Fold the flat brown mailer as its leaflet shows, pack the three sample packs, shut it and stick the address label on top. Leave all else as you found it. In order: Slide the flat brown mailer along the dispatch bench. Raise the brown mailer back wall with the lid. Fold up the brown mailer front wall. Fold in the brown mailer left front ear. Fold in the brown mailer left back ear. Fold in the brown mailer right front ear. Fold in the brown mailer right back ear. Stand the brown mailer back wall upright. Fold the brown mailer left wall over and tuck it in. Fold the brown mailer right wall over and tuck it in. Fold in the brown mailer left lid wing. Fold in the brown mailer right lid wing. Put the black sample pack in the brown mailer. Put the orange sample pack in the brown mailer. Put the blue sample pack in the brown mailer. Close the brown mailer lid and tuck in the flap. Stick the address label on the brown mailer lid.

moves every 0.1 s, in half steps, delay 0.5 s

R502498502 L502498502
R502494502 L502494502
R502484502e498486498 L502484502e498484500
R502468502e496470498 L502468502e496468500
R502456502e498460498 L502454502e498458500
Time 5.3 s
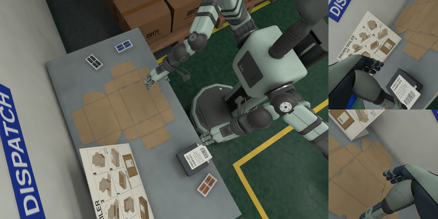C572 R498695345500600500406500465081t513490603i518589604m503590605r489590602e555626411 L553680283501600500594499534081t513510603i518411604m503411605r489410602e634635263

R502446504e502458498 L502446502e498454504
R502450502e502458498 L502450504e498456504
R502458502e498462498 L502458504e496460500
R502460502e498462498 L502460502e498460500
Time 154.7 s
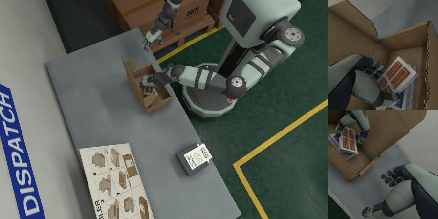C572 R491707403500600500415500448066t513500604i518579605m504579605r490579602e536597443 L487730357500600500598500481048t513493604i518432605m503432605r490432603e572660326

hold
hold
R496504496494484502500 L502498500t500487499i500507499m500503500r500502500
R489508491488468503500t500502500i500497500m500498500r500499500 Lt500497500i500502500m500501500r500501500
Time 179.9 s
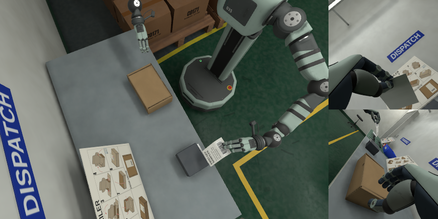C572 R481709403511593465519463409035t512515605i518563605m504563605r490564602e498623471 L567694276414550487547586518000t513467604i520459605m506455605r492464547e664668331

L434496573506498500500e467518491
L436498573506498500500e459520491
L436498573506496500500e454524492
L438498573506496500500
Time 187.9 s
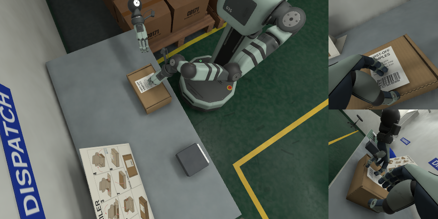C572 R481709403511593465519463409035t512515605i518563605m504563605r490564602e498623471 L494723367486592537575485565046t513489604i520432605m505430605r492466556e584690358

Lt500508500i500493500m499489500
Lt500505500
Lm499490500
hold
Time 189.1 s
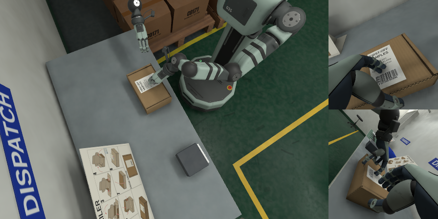C572 R481709403511593465519463409035t512515605i518563605m504563605r490564602e498623471 L495722368487592537575484565066t512499605i520421605m505421605r492466555e584691359

L473498486468530499500t500501500i500501500m500500501r500500501e482448495
L471502486466532499500t500498500i500503500m500502500
L473508488468530499500t500496500i500505500m500505500
L477512490474526500500t500496500i500505500
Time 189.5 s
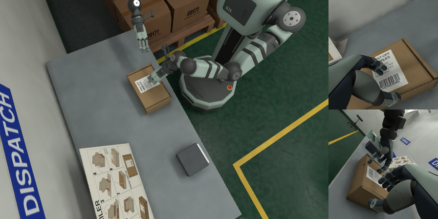C572 R481709403511593465519463409035t512515605i518563605m504563605r490564602e498622471 L494718368489593534577487562051t513491605i520427605m505428605r492466553e582685357

L483516491480520500500t500496500i500505500m500505500
L490520495488512501500t500499500i500502500m500502500
L498524498t500496500i500502500m500502500r500500499
L504524500t500499500i500502500m500502500r499500500
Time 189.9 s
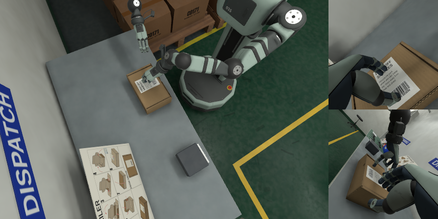C572 R481709403511593465519463409035t512515605i518563605m504563605r490564602e498622471 L487718364495599514589498545050t512491605i520429605m505429606r492466555e578675355

L506518500500500500500t500496500i500504500m500504500r500500501
L504508500i500502500m500502500r500500501
Lt501492499i500504499m500504499r500500498
Lt501487498i500506499m500505499
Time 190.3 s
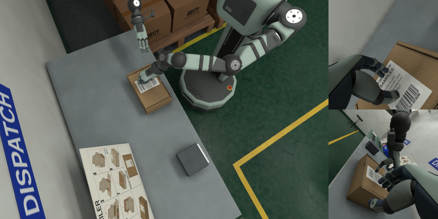C572 R481709403511593465519463409035t512515605i518563605m504563605r490564602e498622471 L483721361497600499595504531039t513487605i520435605m505435605r492466555e576672357

Lm500505499
Lt501491498i500502500m500502499r500500498
Lt500505502i500492502m500492501r501500500
Lt499523503i500480502m500479502r500500502
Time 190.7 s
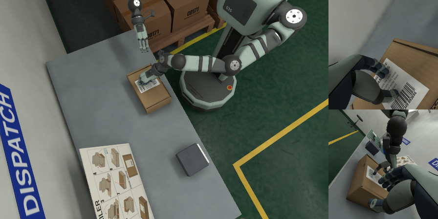C572 R481709403511593465519463409035t512515605i518563605m504563605r490564602e498622471 L483724361497600499595504531034t512484605i520438605m505438605r492466556e576673357

Lt500530502i501475501m500474501
Lt500531499i500479499r500500502
Lt500526495
Lt500517495
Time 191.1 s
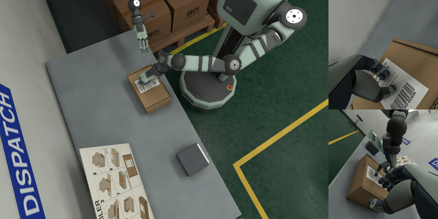C572 R481709403511593465519463409035t512515605i518563605m504563605r490564602e498623471 L483725361497600499595503531020t513475603i520443604m505443604r491466553e576673357

Lt500508497m500496500
Lt500497501m500496500
Lt500493502
L504506498m500496500
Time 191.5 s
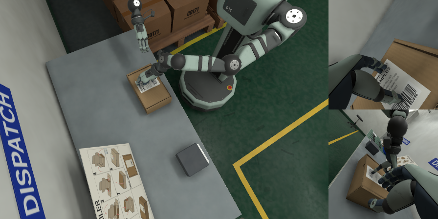C572 R481709403511593465519463409035t512515605i518563605m504563605r490564602e498623471 L483725361497600499595504531068t513499606i520419606m505418605r491466555e576673358

Lt500496501m500496501
Lm500496501
Lm500496501
L504508500
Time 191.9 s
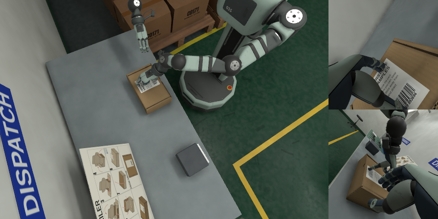C572 R481709403511593465519463409035t512515605i518563605m504563605r490564602e498623471 L483725361496600498595504531081t513514602i520415605m505417605r492466556e577674357

Lt499499501
Lm501496500
hold
L504506498t500499500
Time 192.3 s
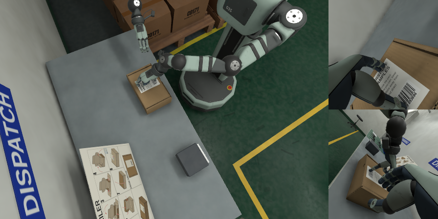C572 R481709403511593465519463409035t512515605i518563605m504563605r490564602e498623471 L483725361496600498595505531079t513507604i520415605m505415605r492466556e577674357

Lt500499500
hold
hold
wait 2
L504508500
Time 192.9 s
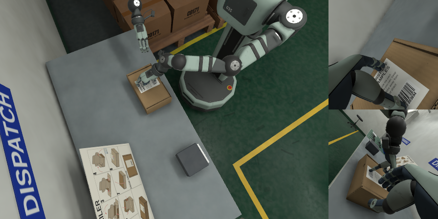C572 R481709403511593465519463409035t512515605i518563605m504563605r490564602e498623471 L483725361496600498595505531079t513507604i520415605m506414605r492466556e577674357

Lm500498500
L504506500
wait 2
R502494502500502500500t500498500i500502500m500502500r500501500 L504488500t500498500
R502488504m500501500 L508468501502500496500
R503482508502504500500t500496500i500504500m500504500r500504500 L525442492502500498500t499500500m500501500
R505480510502506502500t500499500i500501500m500501500r500501500 L549428484502502502500t500502500m500502500
R507480509t500496500i500504500m500504500r500504500 L577430468500504504500
R505482506502504500500t500499500i500501500m500501500r500501500 L596444456500506506500t500498500i500501500e570486423
R502482506502506500500t500496500i500504500m500504500r500504500 L604458450500506506500t500498501e589470415
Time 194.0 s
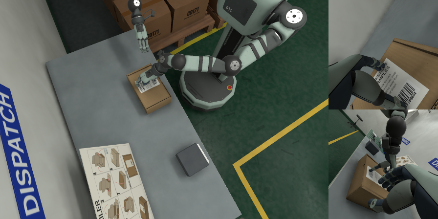C572 R481709403511593465518463409036t512515605i518563605m504564605r490564602e498622471 L483724361496600498595504531079t513506604i520415605m505413605r492466556e576673357

R501482508t500499500i500501500m500501500r500501500 L606468452500506506500t500493501i500503500m500503500r500500499e601462420
R503482510500504500500t500496500i500504500m500504500r500504500 L608472453500506506500t500499500i500501500m500501500r499500500e610464431
R503482510502506500500t501499500i500501500m500501500r500501500 L610474453500506506500t500499500m500501500r499500500e615482445
R503482508t501495500i500504500m500504500r500504500 L610474451498506506500t500496500i500503500m500503500r500500499e620494458
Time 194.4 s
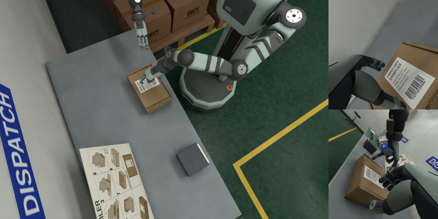C572 R481705405509593465516464408041t512512605i518566605m504567605r490567602e500618473 L492711358495600499595505529080t512507604i520415605m505414605r492466556e582670348

R504482506500504500500t500499500i500501500m500501500r500501500 L611476449498506506500t500500499i500502500r501500500e623498470
R501484508500504500500t500496500i500504500m500504500r500504500 L608476451500508506500t500498500m500502500e622498484
R501484510502504500500t500498500i500502500m500501500r500501500 L606474452500508506500t500494500i500503500m500504500r500500499e625494494
R503484508502504500500t500495500i500505500m500505500r500505500 L598472456500506506500t500501500i501500500m500501500r500500501e616490503
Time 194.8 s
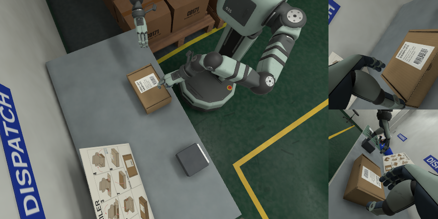C572 R480702407508594465513465407047t512510605i518569605m504570605r490570602e503615475 L514703347490599498596510525072t513502605i520418606m505416605r492466555e605663331

R504486506502504502500t500493500i500507500m500507500r500507500 L585476463498504506500i500499500e597488512
R502492506t500493500 L550484478r500500501e557496509
L516494495500502500500e514498503
Lt500501500
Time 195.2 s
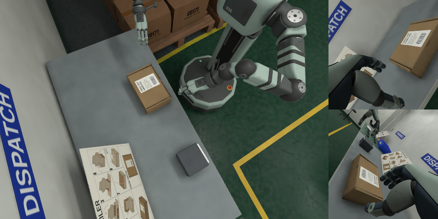C572 R481698408507594466509465407053t513506605i518572605m504573605r490573602e505611476 L537698336485599497597515520069t513501605i520419606m505418605r492466555e631662324

hold
hold
hold
R504496502
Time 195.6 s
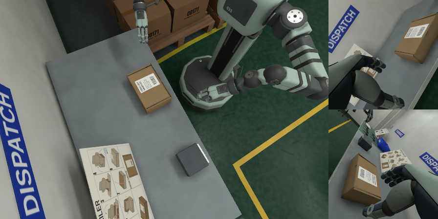C572 R481695410505594467507467406067t513499605i518580605m504579605r490580603e507608477 L554693328480598497597520517069t513501605i520419606m505420605r492466556e652660326

R504496500 L502498502
hold
hold
hold
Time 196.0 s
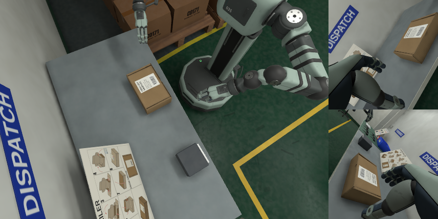C572 R480696410505594467507467406070t513497605i518580605m504580605r490581603e507608477 L554693328481598497597519516070t512502605i520419606m505419605r492466556e652660326

hold
hold
hold
hold
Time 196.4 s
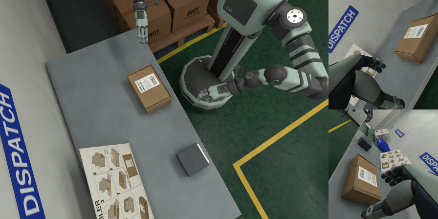C572 R481695410505594467507467406070t513497605i518580605m504580605r490581603e507608477 L554693328481598497597519516070t512502605i520419606m505419605r492466556e652660326

hold
hold
hold
hold
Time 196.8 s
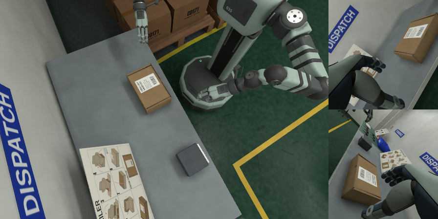C572 R481695410505594467507467406070t513497605i518580605m504580605r490581603e507608477 L554693328481598497597519516070t512502605i520419606m505419605r492466556e652660326

hold
hold
hold
hold
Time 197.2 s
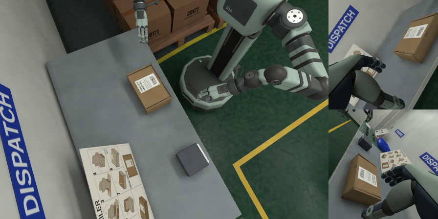C572 R481695410505594467507467406070t513497605i518580605m504580605r490581603e507608477 L554693328481598497597519516070t512502605i520419606m505419605r492466556e652660326

done
